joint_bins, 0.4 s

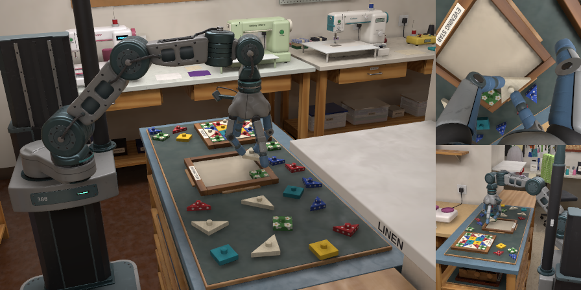R joints -32 -42 38 58 1 85 -17, 332 546 73, 0 -1 -100, 0 100 -1, 21, tips 0 -22 158, 107 0 150, 0 19 158, -107 0 150. Torso joints 499. Base. Camera 1373 183 547, -89 23 -39, 27 96 -4

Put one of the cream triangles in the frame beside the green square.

128 128 129 129 128 126 128 10 128 128 128 128 128 128 128 128 128 128 128 128 128 128 128 128
